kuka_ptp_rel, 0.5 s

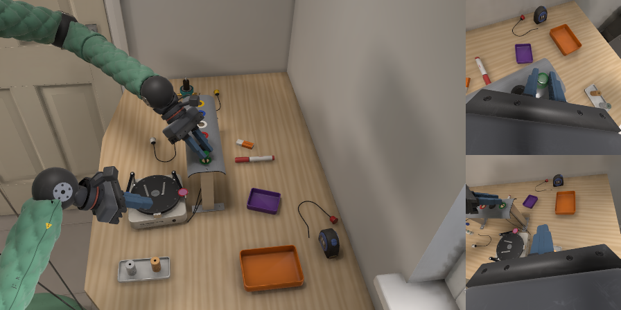R joints 12 28 -47 138 -2 -78 38, 568 -13 283, 75 29 -59, 36 -93 0, 0. L joints 21 54 -43 121 38 -49 19, 698 223 215, 60 -41 -69, -57 -82 -1, 20. Torso joints 924. Base. Camera 742 -652 1078, 3 71 -71, 100 -3 1

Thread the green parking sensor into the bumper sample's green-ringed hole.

R: PTP_REL {A1 0.00, A2 -0.04, A3 -0.04, A4 0.01, A5 -0.06, A6 -0.04, A7 -0.01}
L: PTP_REL {A1 0.75, A2 -0.81, A3 -1.19, A4 -1.00, A5 0.01, A6 -2.46, A7 -0.61}
L: GRIP(0.4)
